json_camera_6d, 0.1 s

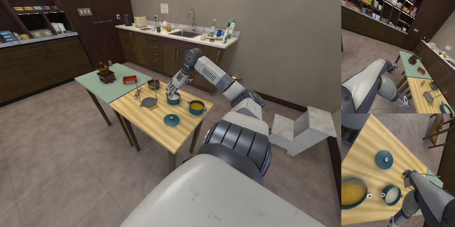R 71 -157 731, 20 20 96, -80 60 4, 96, tips 15 -37 106, 21 130 107, 4 130 108, -13 131 104, -31 125 84. L -494 -20 254, 46 -18 87, 86 34 -38, 96, tips 15 12 123, 21 -106 124, 4 -106 125, -13 -107 122, -28 -104 102. Base. Head -52 45. Camera 594, 0 -70 -71
{"right": {"position": [0.071, -0.157, 0.731], "rotation": [0.565, 0.776, -0.280, -0.801, 0.597, 0.039], "gripper": 0.096, "thumb": [0.015, -0.037, 0.106], "index": [0.021, 0.130, 0.107], "middle": [0.004, 0.130, 0.108], "ring": [-0.013, 0.131, 0.104], "little": [-0.031, 0.125, 0.084]}, "left": {"position": [-0.494, -0.020, 0.254], "rotation": [0.224, -0.924, -0.309, 0.862, 0.336, -0.381], "gripper": 0.096, "thumb": [0.015, 0.012, 0.123], "index": [0.021, -0.106, 0.124], "middle": [0.004, -0.106, 0.125], "ring": [-0.013, -0.107, 0.122], "little": [-0.028, -0.104, 0.102]}, "base": [0.000, 0.000, 0.000], "head": [-0.901, 0.794]}

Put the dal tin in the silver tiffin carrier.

{"right": {"position": [0.120, -0.130, 0.751], "rotation": [0.491, 0.766, -0.414, -0.864, 0.489, -0.120], "gripper": 0.096, "thumb": [0.015, -0.037, 0.106], "index": [0.021, 0.130, 0.107], "middle": [0.004, 0.130, 0.108], "ring": [-0.013, 0.131, 0.104], "little": [-0.030, 0.125, 0.084]}, "left": {"position": [-0.494, -0.020, 0.254], "rotation": [0.224, -0.925, -0.308, 0.862, 0.336, -0.380], "gripper": 0.096, "thumb": [0.015, 0.012, 0.123], "index": [0.021, -0.106, 0.124], "middle": [0.004, -0.106, 0.125], "ring": [-0.013, -0.107, 0.122], "little": [-0.028, -0.104, 0.102]}, "base": [0.000, 0.000, 0.000], "head": [-0.901, 0.794]}
